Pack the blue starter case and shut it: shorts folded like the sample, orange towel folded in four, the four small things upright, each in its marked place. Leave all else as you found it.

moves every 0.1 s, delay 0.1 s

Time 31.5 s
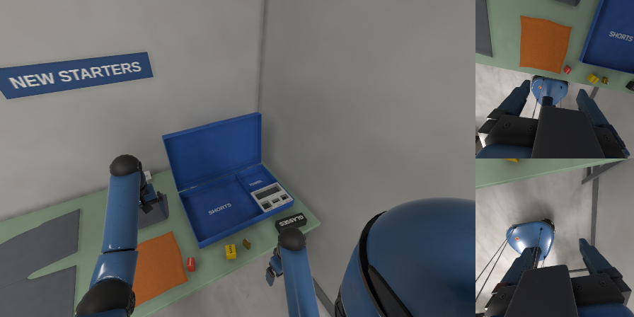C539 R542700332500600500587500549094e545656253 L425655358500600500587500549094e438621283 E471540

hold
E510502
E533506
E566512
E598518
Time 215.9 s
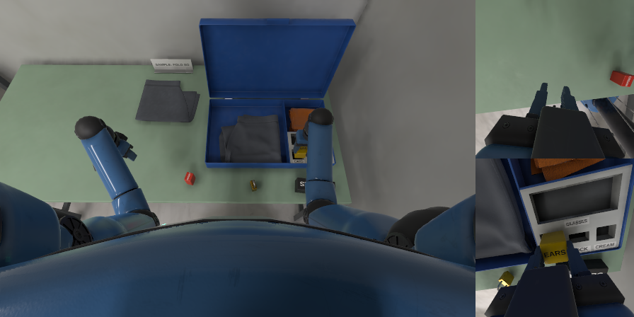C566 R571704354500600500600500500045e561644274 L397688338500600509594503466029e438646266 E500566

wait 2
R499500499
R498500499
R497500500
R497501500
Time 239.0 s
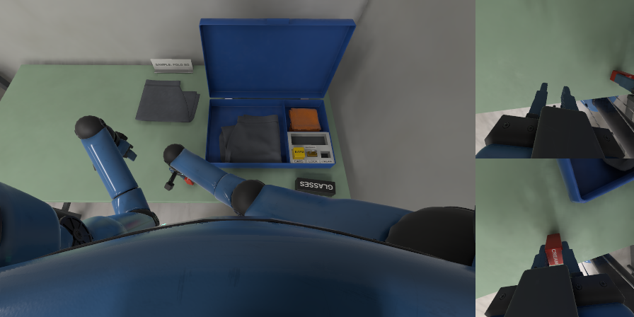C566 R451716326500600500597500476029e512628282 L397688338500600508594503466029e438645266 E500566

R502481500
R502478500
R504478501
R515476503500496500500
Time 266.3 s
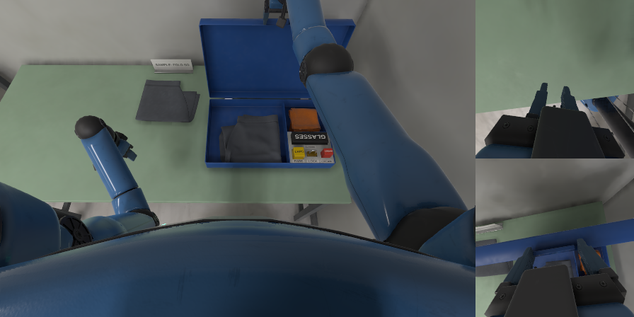C566 R538622443500589546600500500087e547578338 L397688338500600509594503466029e438645267 E500566

R498501498
hold
R500500499
hold
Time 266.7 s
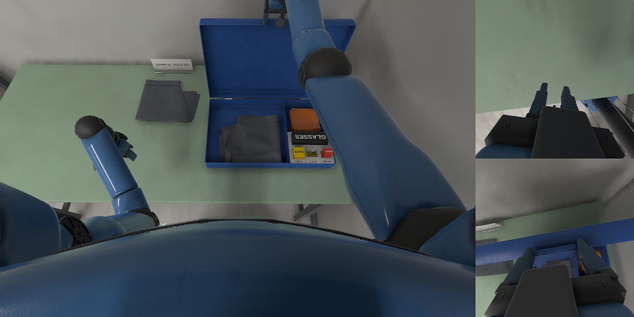C566 R538622442500589546600500500087e547580336 L397688338500600508594503466029e438645266 E500566

R500499500500500500491
R500499500
hold
R500500500500500500491
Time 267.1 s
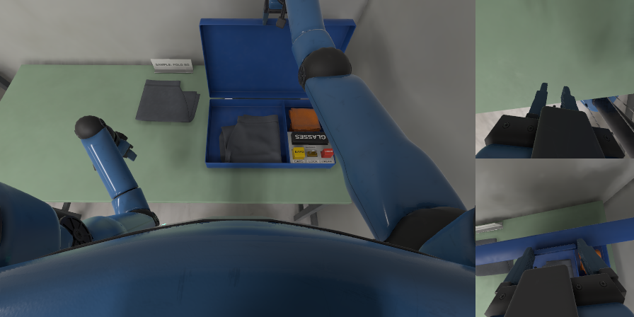C566 R538622442500589546600500500080e547580336 L397688338500600508594503466029e438645266 E500566

hold
hold
hold
hold
R501499496
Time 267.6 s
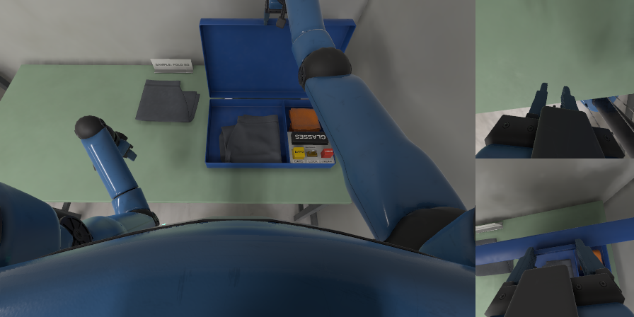C566 R538622442500589546600500500080e547580337 L397688338500600508594503466029e438645266 E500566

R501499492501500500500
R500499489
R500498487501500500500
R500498484501500500500
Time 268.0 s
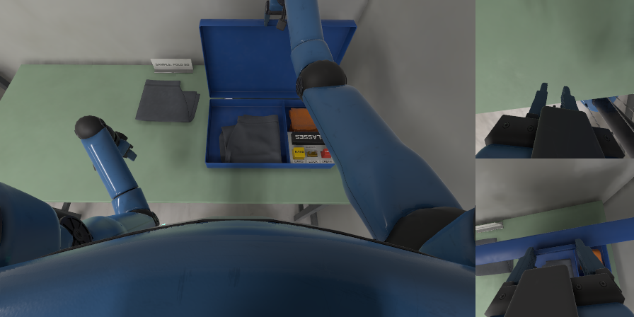C566 R538621439500588547600500500080e547590333 L397688338500600508594503466029e438645266 E500566

R501499483501501500500
R501499481501501500500
R501499480501500500500
R500500479502500500500
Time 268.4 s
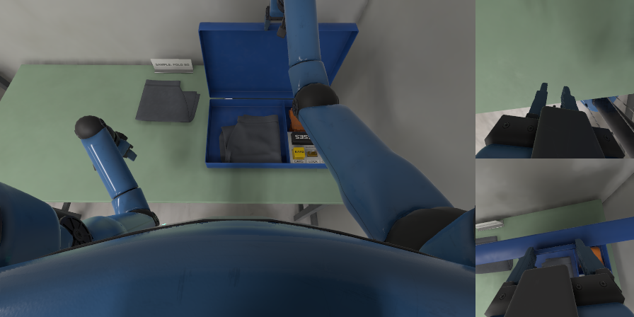C566 R538621431500587550600500500080e548602328 L397688338500600508594503466029e439645266 E500566

R501501478502501500500
R501501476501501500500
R501502475501500500500
R501503475502500500500
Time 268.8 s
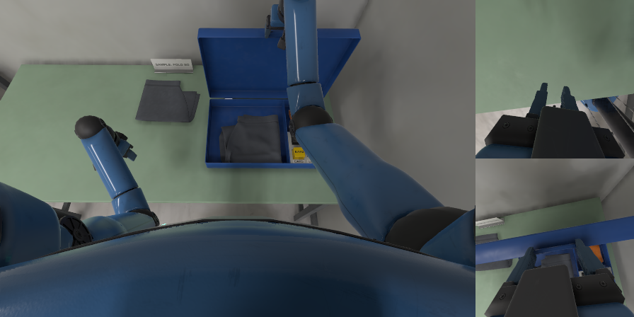C566 R538621421500585553600500500080e548613320 L397688338500600508594503466029e438645266 E500566

R501504475502501500500
R501505474502501500500
R501506474502501500500
R501506474501501500500
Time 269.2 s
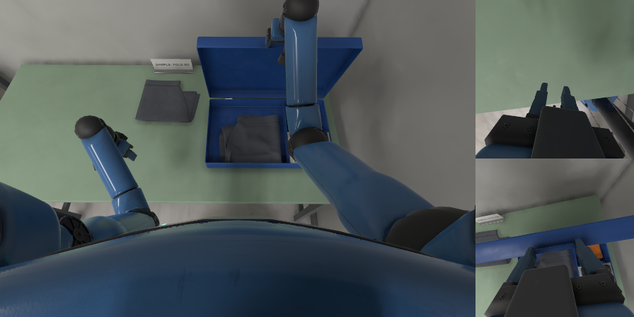C566 R538623410500582557600500501080e548623311 L397688338500600508594503466029e438645266 E500566

R501507474501501500500
R501508475502501500500
R501508475502501500500
R501509476502501500500
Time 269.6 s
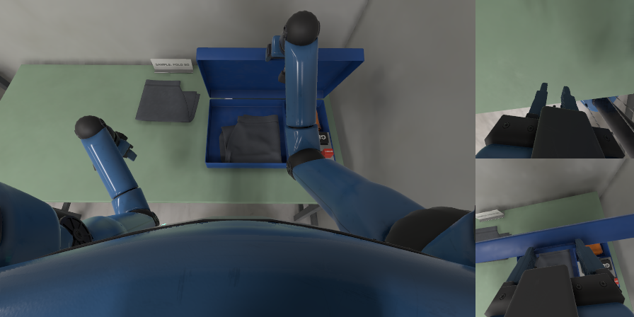C566 R538626398500580560600500500080e549631301 L397688338500600508594503466029e438645266 E500566

R501509478502501500500
R501509479502501500500
R501509480502501500500
R501509481502500500500
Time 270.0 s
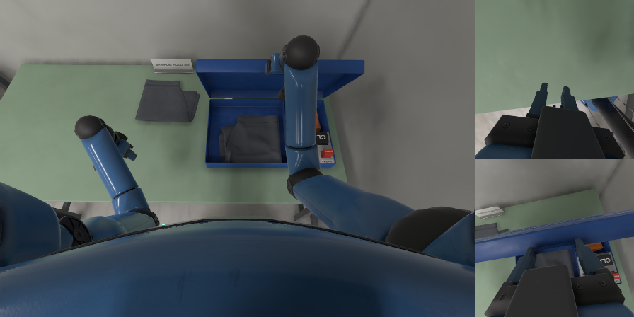C566 R538630388500578563600500500080e550637291 L397688338500600508594503466029e438645266 E500566

R501509482502500500500
R501509484
R501508486501501500500
R501507488501501500500
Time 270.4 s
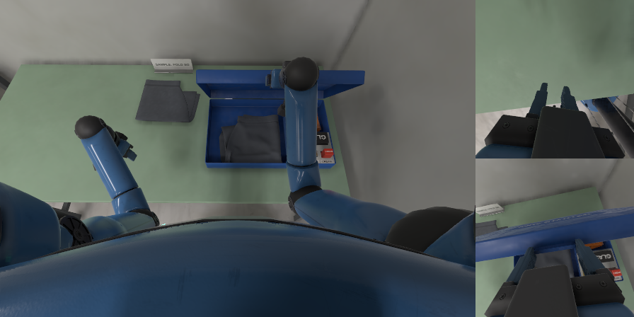C566 R538634381500576565600500501080e551642282 L397688338500600508594503466029e438645266 E500566

R501507489501501500500
R501506491
R501505492
R501502496500500500500
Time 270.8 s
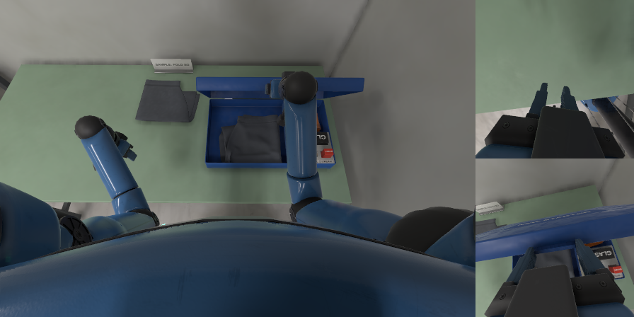C566 R538637377500575567600500500080e552644276 L397688338500600508594503466029e438645266 E500566

hold
R501499500
hold
R501500499
R501501497501500500500
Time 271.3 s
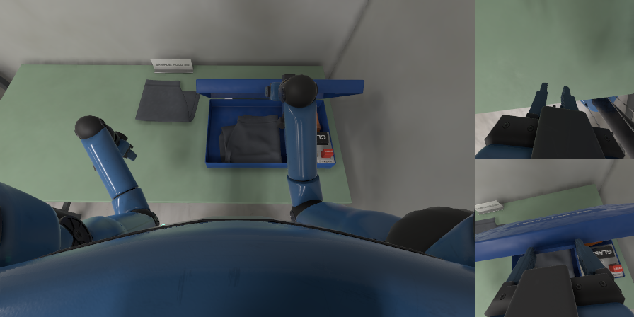C566 R538638376500575567600500500080e552644276 L397688338500600508594503466029e438645266 E500566

R501503495
R501504493
R501506491501500500500
R501508489
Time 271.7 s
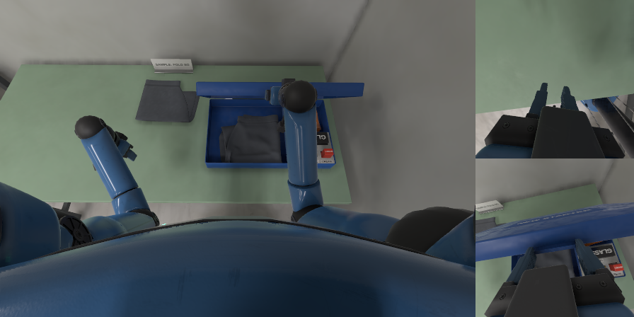C566 R538640373500573568600500500080e553645271 L397688338500600508594503466029e439645266 E500566

R501510487501501500500
R501511487502501500500
R501512486
R501513485502500500500
